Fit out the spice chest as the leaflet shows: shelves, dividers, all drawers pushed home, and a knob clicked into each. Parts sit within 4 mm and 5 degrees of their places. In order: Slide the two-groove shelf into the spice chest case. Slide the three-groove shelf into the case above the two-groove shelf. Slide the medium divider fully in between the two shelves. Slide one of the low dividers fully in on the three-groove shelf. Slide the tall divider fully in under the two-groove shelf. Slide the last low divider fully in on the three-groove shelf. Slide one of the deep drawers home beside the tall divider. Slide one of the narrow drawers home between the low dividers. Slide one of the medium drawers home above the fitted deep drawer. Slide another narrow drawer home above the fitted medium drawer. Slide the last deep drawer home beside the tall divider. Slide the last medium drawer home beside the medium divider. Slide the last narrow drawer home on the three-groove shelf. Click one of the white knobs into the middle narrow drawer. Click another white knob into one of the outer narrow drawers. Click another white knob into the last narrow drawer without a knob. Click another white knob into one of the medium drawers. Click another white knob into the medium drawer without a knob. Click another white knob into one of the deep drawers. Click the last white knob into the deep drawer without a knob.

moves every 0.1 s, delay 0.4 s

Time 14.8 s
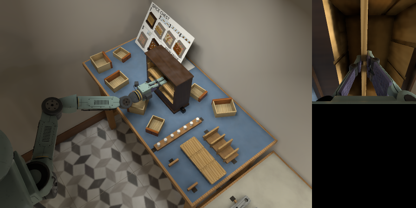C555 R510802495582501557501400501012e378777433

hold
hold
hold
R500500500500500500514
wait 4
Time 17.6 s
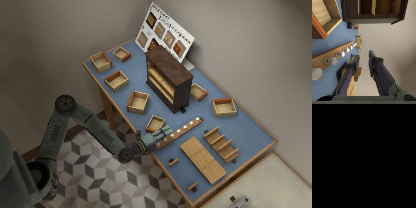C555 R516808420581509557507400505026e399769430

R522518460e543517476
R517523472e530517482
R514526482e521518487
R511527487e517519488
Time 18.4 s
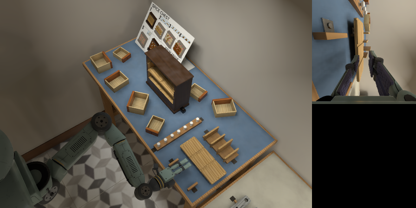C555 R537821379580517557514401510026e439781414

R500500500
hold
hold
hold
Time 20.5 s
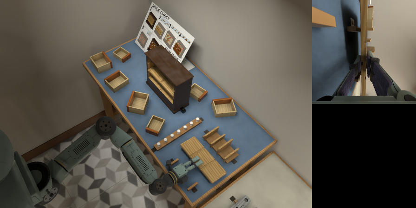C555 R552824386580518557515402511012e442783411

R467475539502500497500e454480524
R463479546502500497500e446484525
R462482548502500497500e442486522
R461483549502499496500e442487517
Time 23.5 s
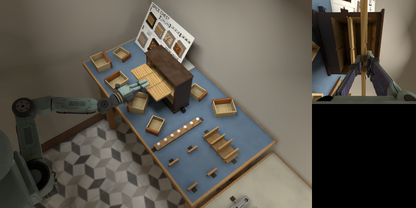C555 R487788480582502558502400501012e350767425

R506500504
hold
hold
R500499500
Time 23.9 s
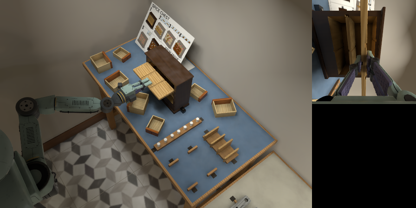C555 R490787482581501558501400501012e354769427

hold
R505499503
R513500509
R519500514
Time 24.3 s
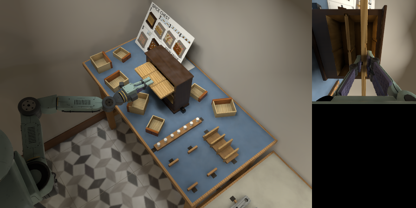C555 R492787483581501558501400501012e356769427

R521500515
R522499516500500500500
R521500515
R519500514
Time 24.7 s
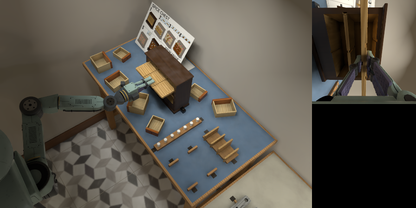C555 R495787485581501558501400501012e358769428

R516500512
R513499510
R510500507
R507500505
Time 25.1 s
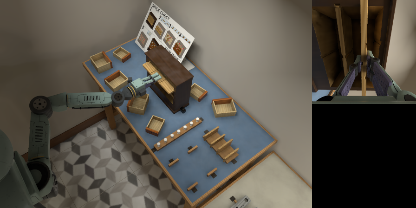C555 R504787491582502558501400501012e368771431

hold
hold
R501501500
hold
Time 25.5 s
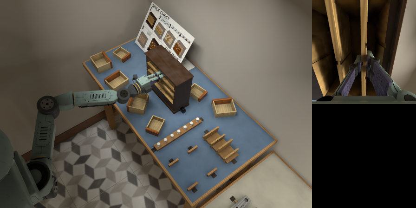C555 R510787496581502558501400501012e375773432

hold
hold
R500500500
hold
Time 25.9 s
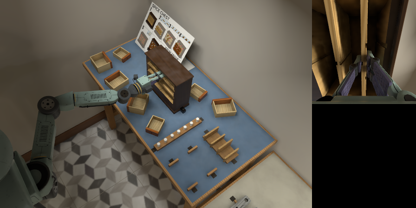C555 R510787496581501558501400501012e375773432

hold
hold
R500500500500500500514
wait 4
R494500495
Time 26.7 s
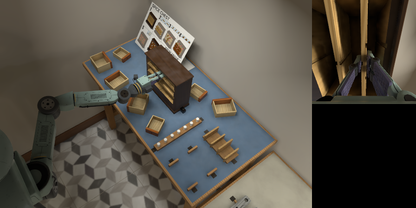C555 R510787496581501558501400501015e375773432

R483500487
R476500480501501502500
R476501475504502505500
R486503471508504511500
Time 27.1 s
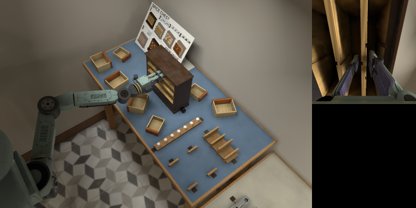C555 R510787496581501558501400501026e375773432

R501505470513507517500
R514506468517510523500
R519509463521511528500e524445484
R518509464521511528500e525450482
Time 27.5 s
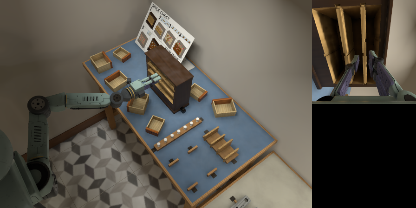C555 R501788487582504557506400497026e365770430

R514508469518509524500e524460483
R513507473516508522500e520471486
R513506473515508522500e515485493
R513506473516508522500e512494498
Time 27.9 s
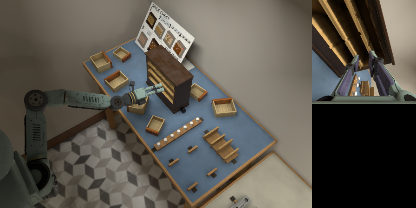C555 R506791472586519548537413468026e369751425

R513506473516509521500e513497499
R515508469518510524500e519498499
R518510464520511527500e527498498
R524512459519510526500e536507503
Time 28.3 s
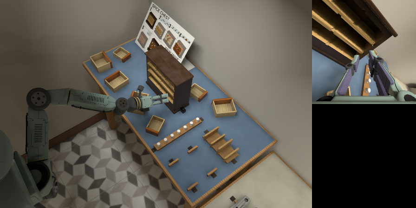C555 R511794460583535544556439444026e377739420

R532514457515508521500e543522509
R538517458510505514500e548539513
R543518458506503508500e551552513
R544518461503501503500e552551506
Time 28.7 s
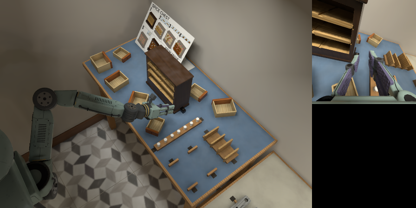C555 R518797446574551545561479424026e385738419

R545518461e553537495
R542518466
R540517472
R533517486
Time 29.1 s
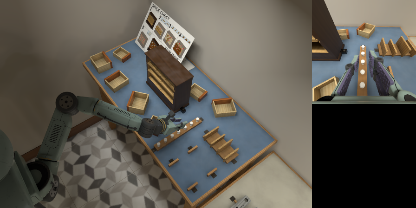C555 R535804428567558547558500418026e405753424

R526516500
R515511506
R506504505
hold
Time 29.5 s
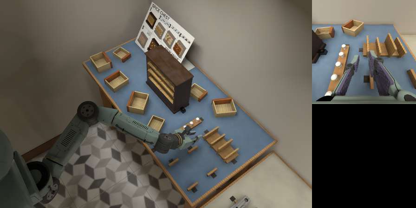C555 R552812415566558547558500418026e426765419

hold
hold
hold
R500500500
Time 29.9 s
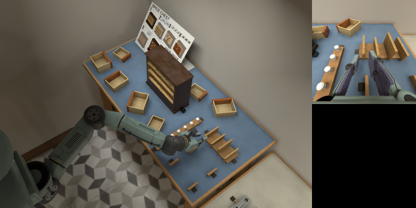C555 R558816416567558547558500418026e433769416

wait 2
R505505504
R511510508
R515514511
R516515512
R516514513
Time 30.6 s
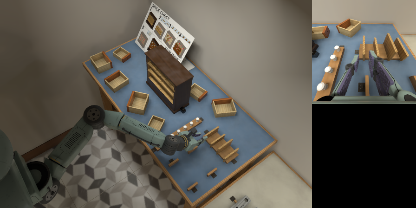C555 R558816416567557547558500418026e432769416

R515513510500500500474
R509508506
hold
hold
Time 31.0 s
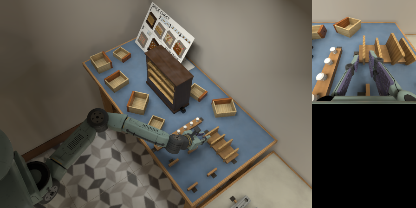C555 R564821420567558547558500418026e436774415

hold
hold
hold
hold
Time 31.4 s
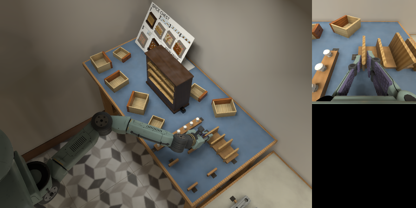C555 R568825423566558547558500418015e439777413

R500499500
R500498500
R500494500e500494499
R500485500e498488499
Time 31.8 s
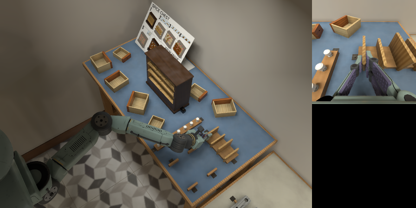C555 R568824423567558547558500418007e439777413

R498475499
R488470498
R475472495
R462473493
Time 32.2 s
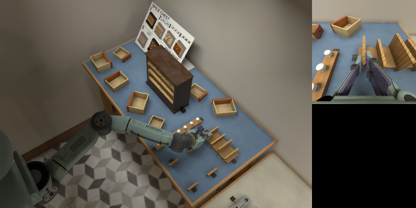C555 R568823423567558547558500418007e439776413

R454474493
R449476500e455475517
R448479509e450477516
R447482521e446490518
